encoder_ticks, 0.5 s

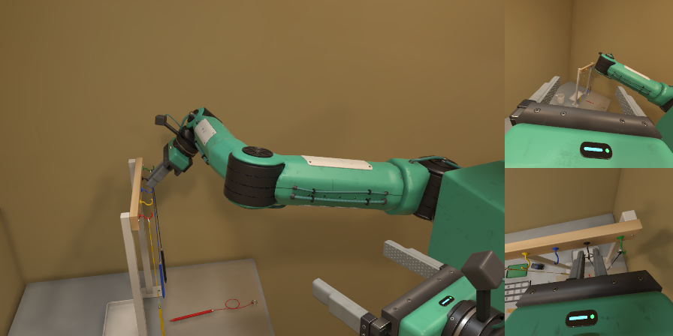R joints 102 3 95 92 124 81 -90, 604 -687 1299, 70 -13 -71, -19 -98 0, 17. L joints 58 29 -16 129 -93 65 7, 467 63 1541, 28 -96 -7, -96 -28 -1, 110. Torso joints 843. Camera 731 417 1895, -31 -83 -46, -94 35 0
3211,2081,3134,3100,3455,2968,1028,17,2709,2382,1869,3519,993,2792,2131,110,843

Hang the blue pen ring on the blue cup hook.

3198,2104,3054,2955,3217,3029,1202,10,2709,2382,1868,3520,993,2792,2131,110,843
